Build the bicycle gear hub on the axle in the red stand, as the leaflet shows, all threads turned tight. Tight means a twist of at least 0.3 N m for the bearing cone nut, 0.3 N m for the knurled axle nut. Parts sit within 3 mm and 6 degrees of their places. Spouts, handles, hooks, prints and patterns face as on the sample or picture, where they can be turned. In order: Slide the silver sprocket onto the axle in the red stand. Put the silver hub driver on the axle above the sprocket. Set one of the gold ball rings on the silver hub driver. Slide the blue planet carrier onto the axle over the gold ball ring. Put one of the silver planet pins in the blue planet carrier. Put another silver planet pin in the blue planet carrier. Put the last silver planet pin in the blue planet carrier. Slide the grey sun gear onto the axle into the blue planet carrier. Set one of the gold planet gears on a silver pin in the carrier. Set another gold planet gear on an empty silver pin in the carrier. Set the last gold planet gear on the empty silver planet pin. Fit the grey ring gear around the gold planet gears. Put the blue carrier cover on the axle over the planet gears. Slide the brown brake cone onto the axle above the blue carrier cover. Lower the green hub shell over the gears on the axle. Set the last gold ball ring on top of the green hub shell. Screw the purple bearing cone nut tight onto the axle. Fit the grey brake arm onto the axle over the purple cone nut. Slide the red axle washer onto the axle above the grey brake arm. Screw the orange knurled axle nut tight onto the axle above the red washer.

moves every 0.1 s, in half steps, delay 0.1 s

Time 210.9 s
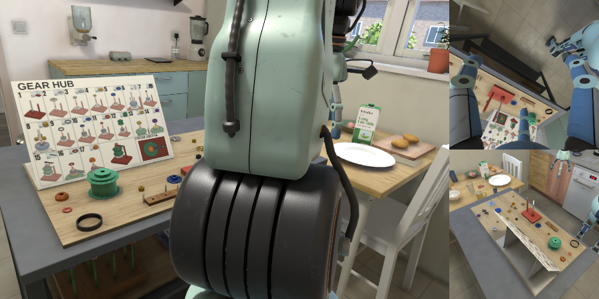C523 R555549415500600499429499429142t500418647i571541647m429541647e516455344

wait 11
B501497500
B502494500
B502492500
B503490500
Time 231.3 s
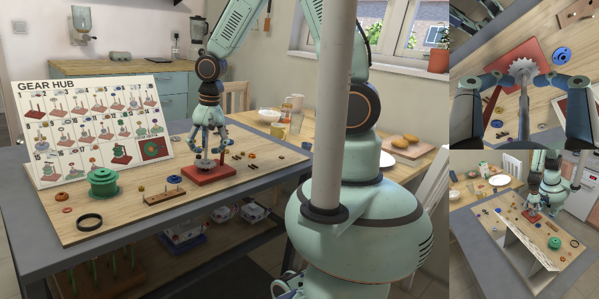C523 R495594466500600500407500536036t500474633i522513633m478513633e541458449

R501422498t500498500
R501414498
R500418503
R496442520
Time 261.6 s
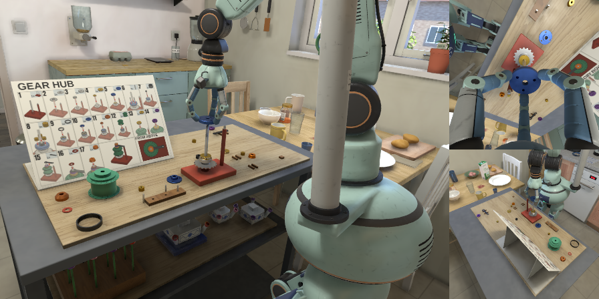C523 R496567466500600501429500571048t500469646i530517646m473516646e559450440

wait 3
R502502501498492499500
R500504503498484499500
R500506503
R500506500
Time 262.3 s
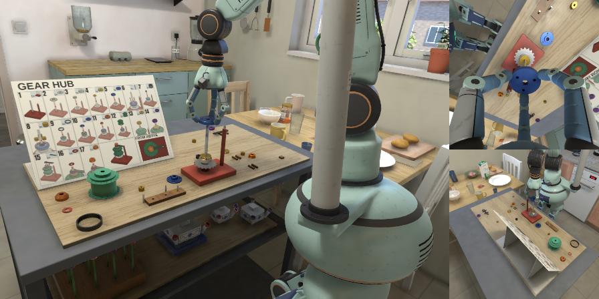C523 R496568466501600500425501566048t500469646i530517646m473516646e558450440

R501510498
R500512500
R500508500
hold
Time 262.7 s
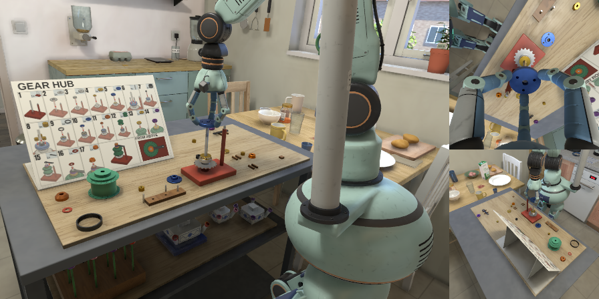C523 R496570466501600500424501565048t500469646i530517646m473516646e557451441

hold
R500508500
R500522500
R500542500
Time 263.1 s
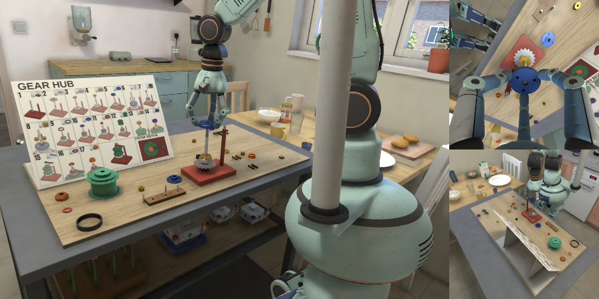C523 R496571466501600500424501565048t500469646i530517646m473516646e556451441

R500558500
R500568500
R500568500
R500558500
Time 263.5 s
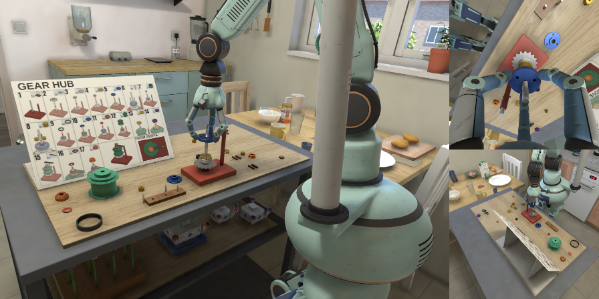C523 R496583466501600500424501565048t500469646i530517646m473516646e548454445

R500546500i486493495m513491495
R503532500
R503520500
hold
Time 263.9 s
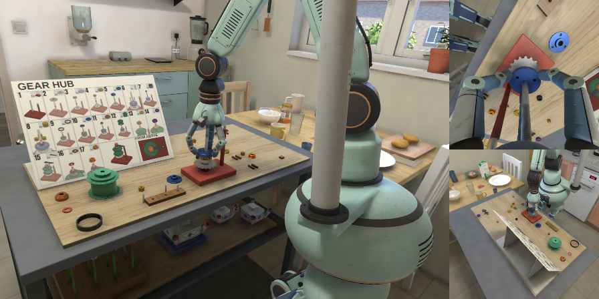C523 R496594466501600500424501565048t500469646i529518646m473515646e541458449

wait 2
R500504500t499509498i490493497m512493497
Rt499493504i502500503m498501503
Rt500472505i522512505m477513505
Rt500457502i533518503m466520503
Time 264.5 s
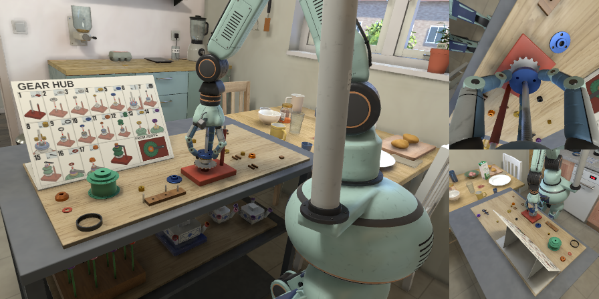C523 R496595466500600500424501565050t500468647i530518646m472516646e540459449

Rt500458497i534519499m462522498
Rt500475496m477514496
Rt500489497i514508496m486509496
Rt500495499i507504498m494504498
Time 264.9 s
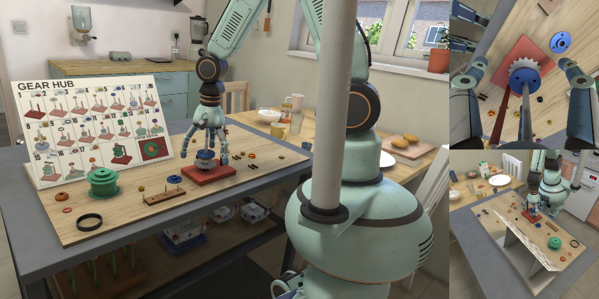C523 R496595466501600500424501565135t500422648i564537649m435537649e540459449

Rt500497499
Rt500498499
R500498500t500513500i490494500m510494500
R500496500t500513500
